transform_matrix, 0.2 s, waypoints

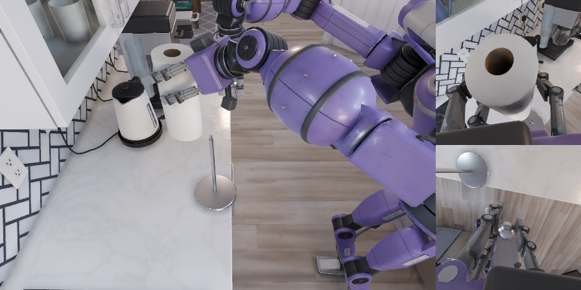R 601 -166 314, 0 0 -100, -3 -100 0, 29. L 730 13 459, 73 -47 -50, -54 -84 0, 84. Camera 603 584 828, 4 -69 -72, -100 -2 -4
right matrix: 1.000 -0.029 -0.002 0.601 -0.029 -1.000 0.003 -0.166 -0.002 -0.003 -1.000 0.314; gripper: 0.029
left matrix: 0.417 -0.542 0.729 0.730 -0.271 -0.840 -0.470 0.013 0.867 -0.002 -0.497 0.459; gripper: 0.084

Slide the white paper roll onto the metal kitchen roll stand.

right matrix: 1.000 -0.029 -0.001 0.602 -0.029 -1.000 0.002 -0.166 -0.001 -0.002 -1.000 0.314; gripper: 0.025
left matrix: 0.426 -0.513 0.745 0.685 -0.256 -0.858 -0.444 0.010 0.867 -0.002 -0.497 0.461; gripper: 0.079
